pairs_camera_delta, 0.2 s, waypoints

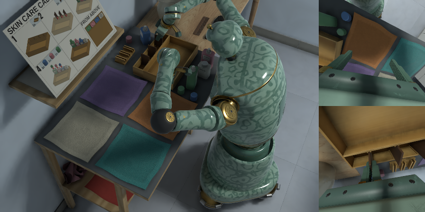R -5 -366 2037, -33 43 84, -47 70 -54, 4. L 35 -66 1681, -1 61 79, -31 75 -58, 110. Base. Camera 1481, 1 -61 -79

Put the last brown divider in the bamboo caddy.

R: position x=+0 y=+3 z=+5 grip=-4 | L: position x=+0 y=+0 z=+0 | base forward=+0 left=+0 turn_left=+0.0
